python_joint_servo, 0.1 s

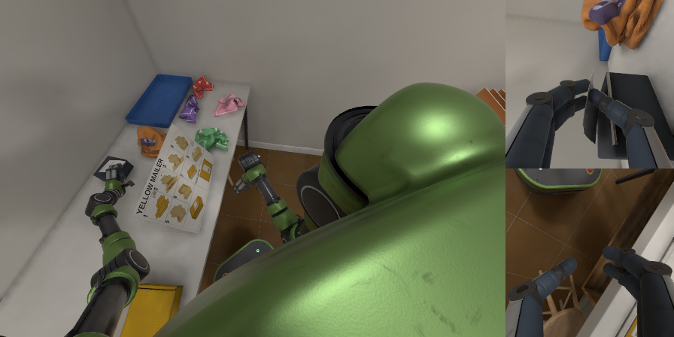R joints 6 -9 111 -10 -100 -96, 401 -204 7, 1 50 -87, 2 87 50, 32, tips 0 -25 146, 12 24 147, -12 24 146. L joints 10 28 52 37 -41 -51, 825 240 102, 94 -35 0, 0 0 -100, 0, tips 0 5 143, 12 -7 146, -12 -7 146. Torso joints 620. Base. Camera 88 -40 829, 40 -30 -86, -59 -80 0
right.servo_j([0.104, -0.165, 1.936, -0.178, -1.752, -1.682])
right.gripper.move(0.032)
right.move_thumb(0.000, -0.025, 0.146)
right.move_index(0.012, 0.024, 0.147)
right.move_middle(-0.012, 0.024, 0.146)
left.servo_j([0.180, 0.496, 0.905, 0.642, -0.713, -0.884])
left.gripper.move(0.000)
left.move_thumb(0.000, 0.005, 0.143)
left.move_index(0.012, -0.007, 0.146)
left.move_middle(-0.012, -0.007, 0.146)
torso.move(0.620)
base.move(0.000, 0.000, 0.000)

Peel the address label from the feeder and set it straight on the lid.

right.servo_j([0.104, -0.164, 1.935, -0.178, -1.752, -1.682])
right.move_thumb(0.000, -0.025, 0.145)
left.servo_j([0.182, 0.476, 1.047, 0.573, -0.813, -0.788])
left.move_thumb(0.000, -0.005, 0.138)
left.move_index(0.012, 0.004, 0.141)
left.move_middle(-0.012, 0.003, 0.141)
